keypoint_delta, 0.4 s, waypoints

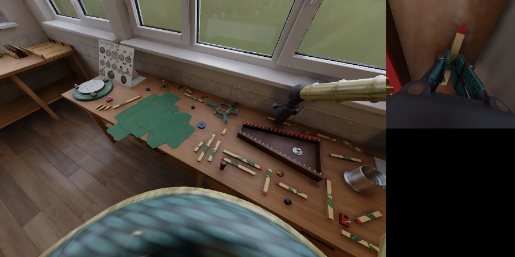R 549 633 616, 10 98 16, 50 -19 85, 16. Base. Head 15 49. Camera 1394, 0 76 65, 100 0 0

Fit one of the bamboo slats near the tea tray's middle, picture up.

R477450473501499502502502485 B500500500
